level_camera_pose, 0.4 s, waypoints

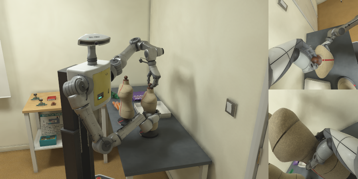R 130 787 1659, -28 7 96, 96 0 28, 88, tips 9 -5 134, 25 99 135, 6 99 136, -11 103 132. L 126 561 1671, -24 93 27, -63 -36 69, 22, tips 15 -29 134, 26 -68 135, 7 -68 136, -11 -46 60. Base. Camera 985, 0 34 94, 100 0 0
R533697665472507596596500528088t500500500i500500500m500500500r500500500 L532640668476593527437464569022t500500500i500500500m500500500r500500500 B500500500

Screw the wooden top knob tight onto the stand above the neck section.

R533697665472507596596500528073t499522503i500483500m500491500r500498500 L532640668476593527437464569031t500505500i500494500m500494500r500501501
